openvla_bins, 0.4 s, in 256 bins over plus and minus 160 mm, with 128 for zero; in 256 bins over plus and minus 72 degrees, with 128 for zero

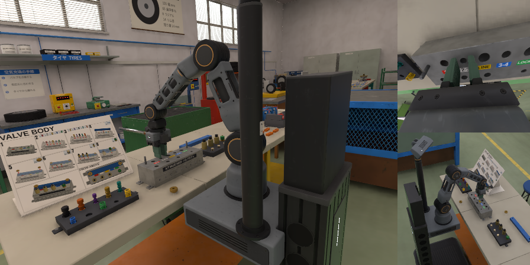R -168 93 977, 6 97 25, 66 -23 71, 20. Base. Camera 1262, -7 -97 -24

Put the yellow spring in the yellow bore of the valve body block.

109 113 83 128 128 128 85 128 128 128
